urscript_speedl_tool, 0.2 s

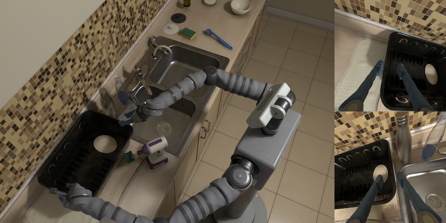R -272 1343 844, -68 71 19, 42 16 89, 44. L -511 1341 454, -54 75 38, 43 -15 89, 44. Camera 1526, -3 83 55, 100 4 0

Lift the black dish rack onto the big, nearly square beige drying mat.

speedl(in_tool([0.017, -0.019, -0.117, 0.00, 0.00, 0.00]), a=5) # right
rq_move(164) # right
speedl(in_tool([0.014, 0.015, -0.122, 0.00, 0.00, 0.00]), a=5) # left
rq_move(164) # left
